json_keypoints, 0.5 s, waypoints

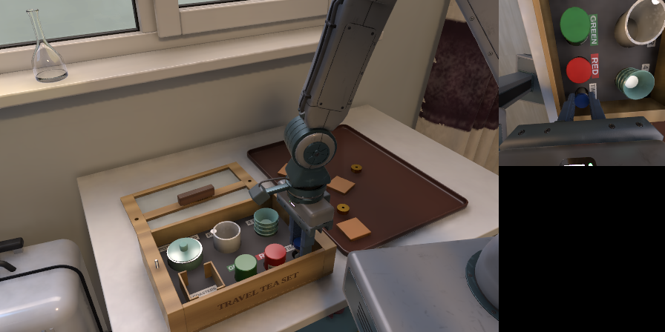R 288 257 62, 0 1 -100, 94 33 1, 25. Base. Camera -236 413 594, 83 -10 -55, -12 -99 -1
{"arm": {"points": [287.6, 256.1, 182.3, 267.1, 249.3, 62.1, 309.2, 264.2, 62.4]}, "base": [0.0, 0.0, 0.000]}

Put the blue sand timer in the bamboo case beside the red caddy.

{"arm": {"points": [287.7, 256.3, 182.1, 261.5, 247.5, 61.9, 315.0, 266.4, 62.3]}, "base": [-0.1, 0.0, 0.000]}
